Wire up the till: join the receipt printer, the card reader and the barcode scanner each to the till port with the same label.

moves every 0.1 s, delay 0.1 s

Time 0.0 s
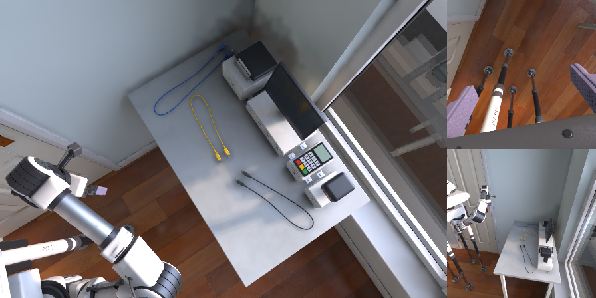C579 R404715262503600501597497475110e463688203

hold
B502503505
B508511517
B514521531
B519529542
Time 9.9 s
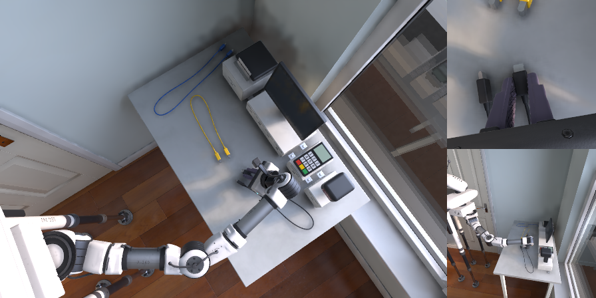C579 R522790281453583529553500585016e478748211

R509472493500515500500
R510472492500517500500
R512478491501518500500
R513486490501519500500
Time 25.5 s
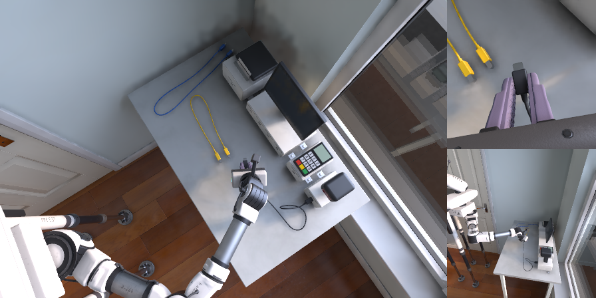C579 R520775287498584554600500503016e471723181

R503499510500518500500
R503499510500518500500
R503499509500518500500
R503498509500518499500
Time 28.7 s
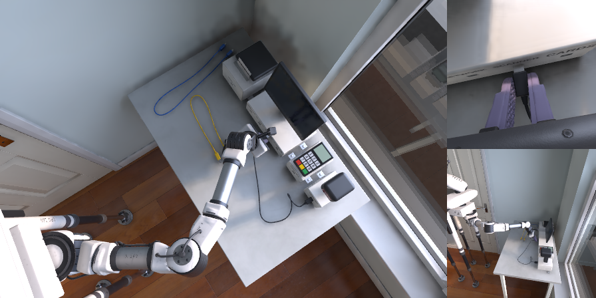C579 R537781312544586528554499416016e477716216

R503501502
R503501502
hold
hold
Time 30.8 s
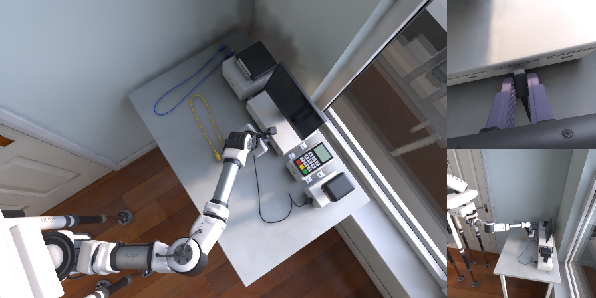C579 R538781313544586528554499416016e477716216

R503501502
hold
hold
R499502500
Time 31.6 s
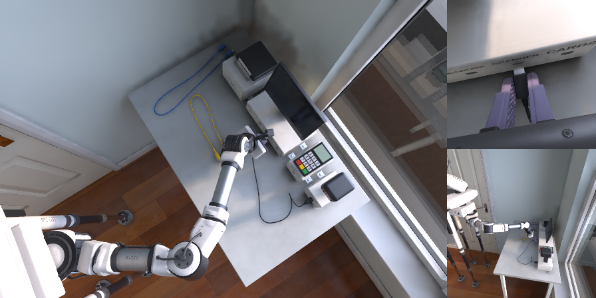C579 R537782312546584530555500417016e477716213

hold
R501500501
R503500502
R504501503
R505501504
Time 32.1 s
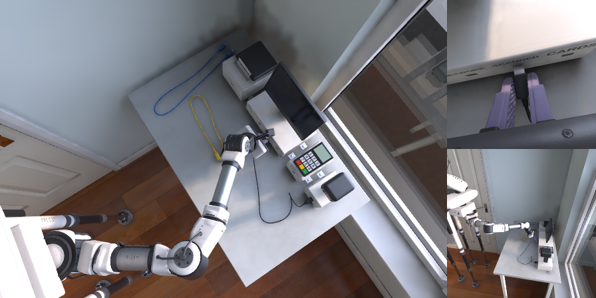C579 R538782313546584530555500417016e477716214

R505500504
R506501504
R508501505
R508501505
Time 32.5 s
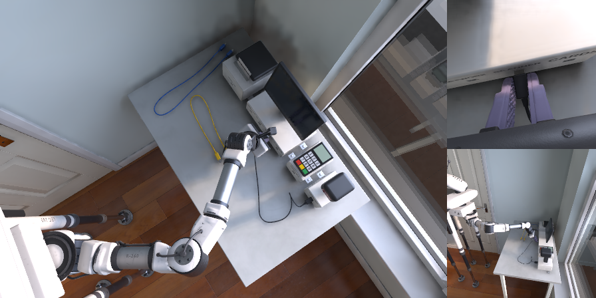C579 R539782313545584529555499417016e477717216

R507501505
R504501503
R501501501
R498501499
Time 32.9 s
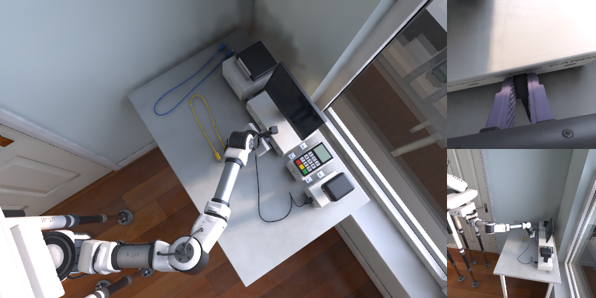C579 R540782314545584529555500417016e477718217

R497501498
hold
hold
R499500499499500501514
R500500500
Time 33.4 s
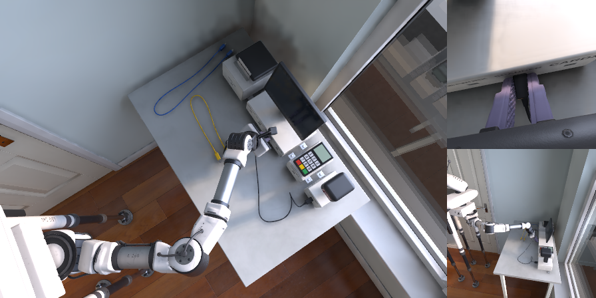C579 R540782314546583530555500417016e477717216

hold
hold
hold
hold
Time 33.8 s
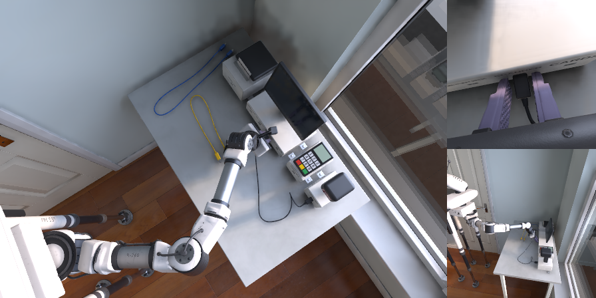C579 R540782314546584530555499417030e477717216

hold
hold
R494489496500504500500
R489479492500508500503
R488478491500513500500
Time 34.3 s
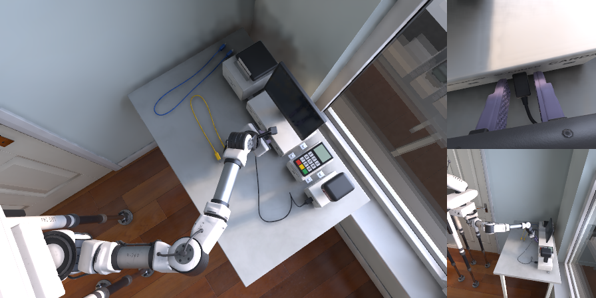C579 R539781313546584528553499415030e477716216

R489485492500517500505
R489492494500519500500
R491496495500519500500
R493497496500518500500
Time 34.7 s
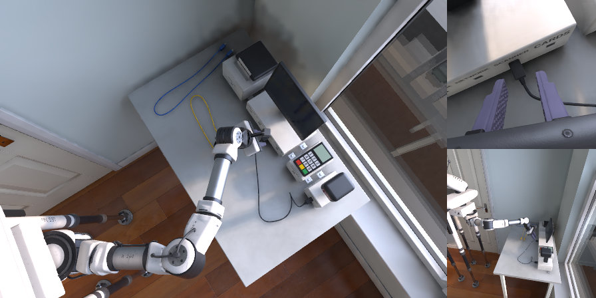C579 R533774310552584517532500405035e475708217

R493499497500517500504
R493499496500518500500
R492499496500519500500
R492500496500519500500
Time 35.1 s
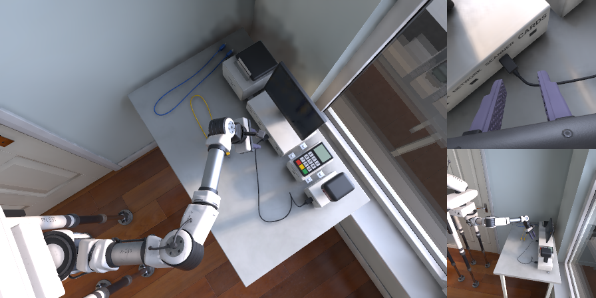C579 R530773308554584503505500400039e474706222

R492501496500519500505
R491500497500519500500
R491500496500519500500
R491500496500519500500
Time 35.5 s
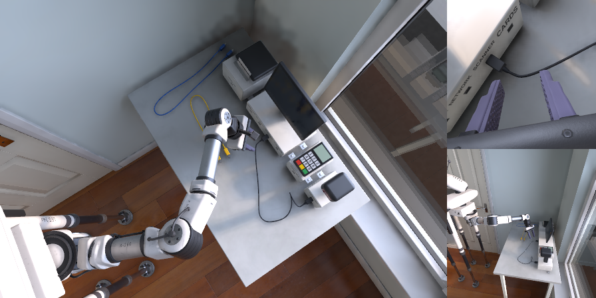C579 R527773306553584489480500402044e473706229

R491501496499519500504
R492500497499518500500
R491500497500517500500
R490500497500518500500
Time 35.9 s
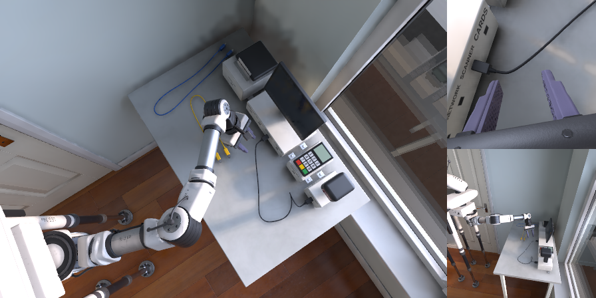C579 R523773305547584473450500413048e472707236

R490501496500519500504
R488503497500519500500
R485505496500519500500
R481508496500518500500
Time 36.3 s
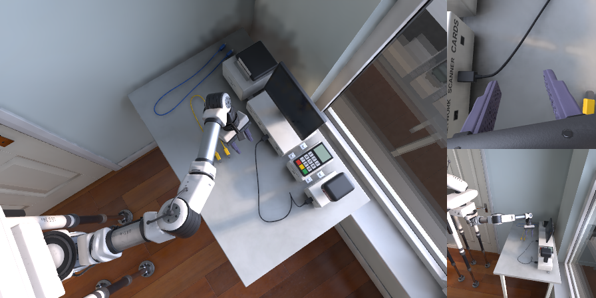C579 R518773303538584461428500431052e471709242

R478511495500517499500
R480512496500513500500
R485510498500509500500
R491506499
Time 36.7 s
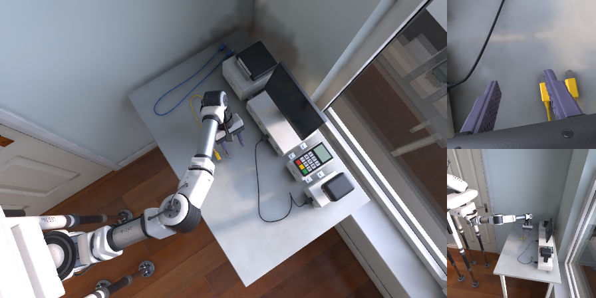C579 R510778301527584453413501450052e471711244

hold
hold
hold
hold
R497503500502500497467
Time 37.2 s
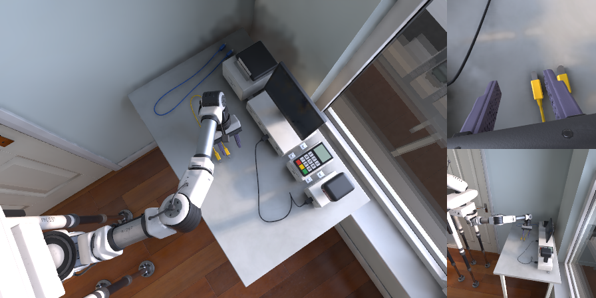C579 R507779301526584452411501454052e471712245

R493507500504500493500
R492508500505500490500
R492509500505500490500
R492509500505500491500
